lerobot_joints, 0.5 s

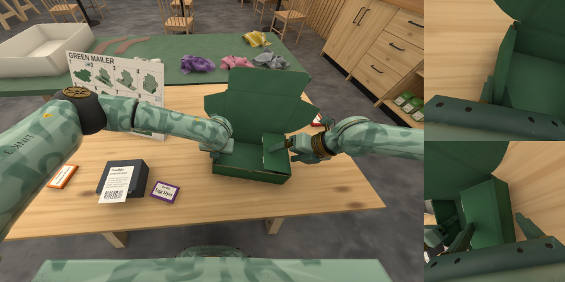R joints 101 72 -117 125 83 -46 80, 438 -249 80, 31 38 -87, -10 -90 -43, 90. L joints 90 8 -110 93 81 -79 109, 487 -21 20, 32 -5 -94, -17 -99 -1, 9. Torso joints 285. Base. Head 0 53. Camera 159 0 531, 60 0 -80, 0 -100 0
{"right_j1.pos": 100.7, "right_j2.pos": 72.1, "right_j3.pos": -116.9, "right_j4.pos": 124.8, "right_j5.pos": 83.1, "right_j6.pos": -45.9, "right_j7.pos": 79.8, "right_grip.pos": 82, "left_j1.pos": 90.4, "left_j2.pos": 7.8, "left_j3.pos": -110.2, "left_j4.pos": 93.0, "left_j5.pos": 81.3, "left_j6.pos": -79.5, "left_j7.pos": 109.2, "left_grip.pos": 9, "t1.pos": 284.6, "forward.pos": 0.0, "left.pos": 0.0, "turn_left.pos": 0.0, "pan.pos": 0.0, "tilt.pos": 53.4}

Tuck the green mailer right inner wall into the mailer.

{"right_j1.pos": 100.1, "right_j2.pos": 71.9, "right_j3.pos": -116.8, "right_j4.pos": 125.2, "right_j5.pos": 79.3, "right_j6.pos": -47.1, "right_j7.pos": 82.9, "right_grip.pos": 39, "left_j1.pos": 89.1, "left_j2.pos": 7.5, "left_j3.pos": -111.1, "left_j4.pos": 92.4, "left_j5.pos": 78.3, "left_j6.pos": -78.6, "left_j7.pos": 110.2, "left_grip.pos": 8, "t1.pos": 283.8, "forward.pos": 0.1, "left.pos": -0.1, "turn_left.pos": 0.0, "pan.pos": -0.2, "tilt.pos": 53.3}
